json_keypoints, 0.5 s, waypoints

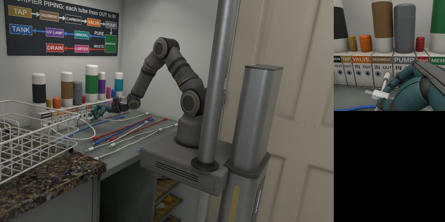R 574 41 66, 25 73 -64, 97 -21 14, 3, tips 13 28 104, 14 50 104, 5 38 52. Base. Camera -323 880 447, 49 -84 -26, -85 -52 9
{"arm": {"points": [544.2, -46.7, 142.9, 562.9, 43.3, 64.9, 585.2, 38.4, 68.1], "thumb": [13.0, 28.4, 103.6], "index": [13.9, 50.0, 104.3], "middle": [5.3, 38.2, 51.8]}, "base": [0.0, 0.0, 0.000]}

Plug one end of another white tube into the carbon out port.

{"arm": {"points": [505.6, 53.2, 144.0, 583.5, 128.5, 91.4, 596.8, 113.7, 93.7], "thumb": [16.8, 54.3, 91.6], "index": [18.0, 25.9, 92.2], "middle": [5.3, 37.9, 52.0]}}
